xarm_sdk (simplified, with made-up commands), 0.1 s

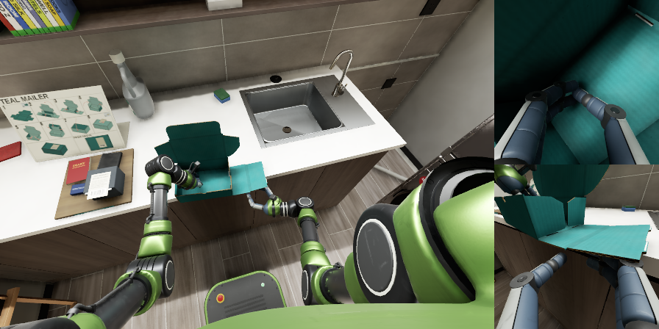R 486 -149 902, 82 56 -11, 57 -82 9, 28, tips 0 -23 146, 12 22 146, -12 22 147. L 600 82 928, 46 -22 -86, -77 -58 -26, 0, tips 0 2 145, 12 -6 146, -12 -6 144. Base. Camera 98 -19 1742, 53 -14 -83, -26 -97 0
right.set_servo_cartesian([486.3, -149.3, 901.6, 141.1, -81.9, 73.4])
right.set_gripper_position(188)
right.move_thumb(0.0, -23.2, 145.7)
right.move_index(11.5, 21.9, 146.4)
right.move_middle(-11.5, 21.7, 146.6)
left.set_servo_cartesian([599.6, 82.3, 927.5, -163.1, -25.9, -60.4])
left.set_gripper_position(0)
left.move_thumb(0.0, 2.4, 144.5)
left.move_index(11.5, -6.0, 146.3)
left.move_middle(-11.5, -6.3, 143.8)
base.move(0.0, 0.0, 0.0)

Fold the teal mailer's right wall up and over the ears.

right.set_servo_cartesian([489.5, -146.7, 933.1, 108.8, -74.5, 112.2])
right.set_gripper_position(191)
right.move_thumb(0.0, -23.3, 145.7)
right.move_index(11.5, 22.5, 146.5)
right.move_middle(-11.5, 22.7, 147.5)
left.set_servo_cartesian([597.0, 82.3, 916.5, -164.0, -25.8, -60.1])
left.set_gripper_position(3)
left.move_thumb(0.0, 1.8, 144.4)
left.move_index(11.5, -5.1, 145.4)
left.move_middle(-11.5, -5.4, 145.8)
base.move(-0.1, 0.0, 0.0)
